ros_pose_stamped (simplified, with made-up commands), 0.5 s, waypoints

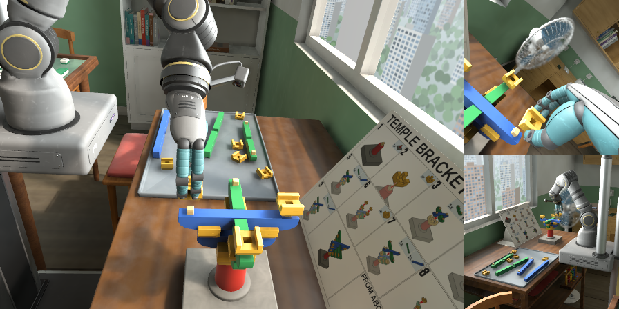R 391 -335 239, -1 -11 -99, -1 -99 11, 28, tips 13 18 104, 21 58 106, 5 59 105. Base. Camera 398 -684 493, 11 85 -51, 99 -7 10
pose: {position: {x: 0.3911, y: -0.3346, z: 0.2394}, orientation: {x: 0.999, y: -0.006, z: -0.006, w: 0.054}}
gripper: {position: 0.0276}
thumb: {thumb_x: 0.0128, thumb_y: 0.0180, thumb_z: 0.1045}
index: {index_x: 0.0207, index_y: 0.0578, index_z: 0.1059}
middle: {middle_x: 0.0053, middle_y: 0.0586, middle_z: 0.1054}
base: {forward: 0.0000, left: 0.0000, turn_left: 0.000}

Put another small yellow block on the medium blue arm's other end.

pose: {position: {x: 0.3920, y: -0.3317, z: 0.2167}, orientation: {x: 0.999, y: -0.010, z: -0.002, w: 0.042}}
gripper: {position: 0.0129}
thumb: {thumb_x: 0.0137, thumb_y: 0.0290, thumb_z: 0.1019}
index: {index_x: 0.0198, index_y: 0.0511, index_z: 0.1045}
middle: {middle_x: 0.0050, middle_y: 0.0546, middle_z: 0.1038}
